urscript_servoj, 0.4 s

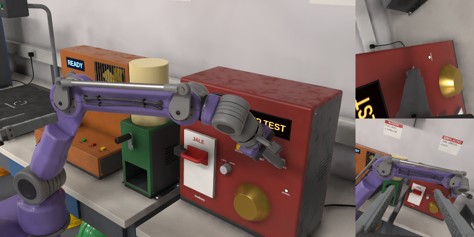R joints 8 -14 78 85 107 69, 287 13 479, -17 98 -7, 96 18 20, 80. L joints 17 23 79 -40 61 163, 566 501 283, 20 68 -70, -15 -68 -71, 0. Torso joints 291. Camera 935 -324 746, -61 71 -37, 76 65 0
servoj([0.1354, -0.2388, 1.3659, 1.4757, 1.8611, 1.2111]) # right
rq_move(0) # right
servoj([0.2997, 0.4071, 1.3729, -0.7050, 1.0685, 2.8474]) # left
rq_move(255) # left
set_torso([0.291])

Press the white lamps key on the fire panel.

servoj([0.2139, 0.3575, 1.3962, -0.7399, 1.1175, 2.9136]) # left
rq_move(128) # left
